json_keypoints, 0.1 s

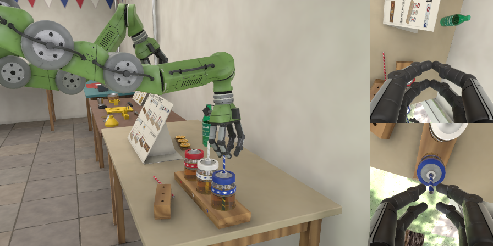R 693 -112 212, 4 -14 -99, 93 36 -1, 15, tips 18 -16 147, 18 16 146, -18 15 147, -18 -15 146. L 602 308 416, 51 13 -85, 83 21 52, 0, tips 18 7 146, 18 -6 146, -18 -9 146, -18 4 146. Base. Camera 280 -934 543, 31 92 -25, 95 -32 -1
{"right": {"points": [687.8, -94.9, 330.9, 676.4, -118.1, 212.4, 709.4, -105.4, 212.0], "thumb": [18.5, -15.6, 147.0], "index": [18.4, 15.7, 146.4], "middle": [-18.4, 15.1, 146.6], "ring": [-18.4, -15.3, 146.4]}, "left": {"points": [540.9, 292.9, 517.9, 610.0, 310.5, 421.0, 593.5, 306.4, 410.5], "thumb": [18.2, 7.3, 146.1], "index": [18.4, -5.8, 146.2], "middle": [-18.4, -8.6, 146.1], "ring": [-18.4, 4.4, 145.7]}, "base": [0.0, 0.0, 0.000]}

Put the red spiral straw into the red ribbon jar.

{"right": {"points": [688.1, -94.3, 339.7, 676.6, -117.5, 221.2, 709.8, -104.8, 220.8], "thumb": [18.5, -16.0, 147.3], "index": [18.4, 15.8, 146.3], "middle": [-18.4, 15.0, 146.7], "ring": [-18.4, -14.7, 146.8]}, "left": {"points": [541.0, 292.9, 517.9, 610.1, 310.6, 420.9, 593.6, 306.4, 410.5], "thumb": [18.2, 4.9, 145.1], "index": [18.4, -2.6, 144.1], "middle": [-18.4, -5.2, 145.0], "ring": [-18.4, 1.6, 144.1]}}
